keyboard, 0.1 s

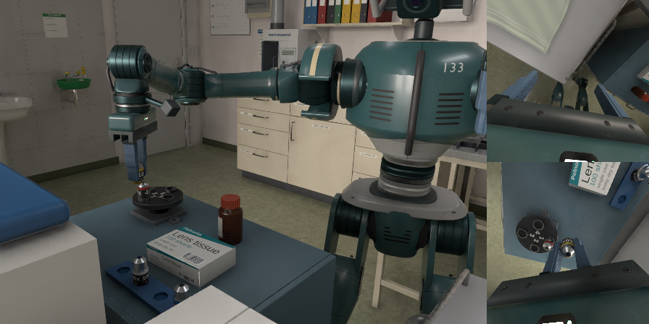R -207 252 748, -1 100 -1, -19 -1 -98, 23. L 341 96 449, 0 100 0, -92 0 38, 110. Base. Camera 381, 0 30 96, 100 0 0

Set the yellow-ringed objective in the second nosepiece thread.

R> a1 f1 w19 q11 x5
